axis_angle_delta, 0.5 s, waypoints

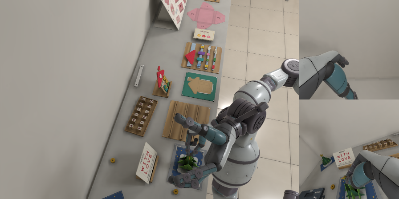R 785 69 122, -6 80 -59, 100 0 -9, 0, tips 22 48 153, 25 67 155, 9 56 79. L 785 331 736, 80 46 39, 36 -89 30, 119, tips 21 14 152, 30 -130 154, 6 -130 154. Base. Camera 734 575 1314, 26 -49 -83, -90 -44 -2

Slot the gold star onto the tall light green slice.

right position: 0.0 0.0 -0.2; thumb: 0.0 -0.4 0.0; index: -0.1 0.5 0.0; middle: 0.0 0.0 0.0
left thumb: 0.0 0.0 0.0; index: 0.0 0.0 0.0; middle: 0.0 0.0 0.0
base: 0.0 0.0 0.0
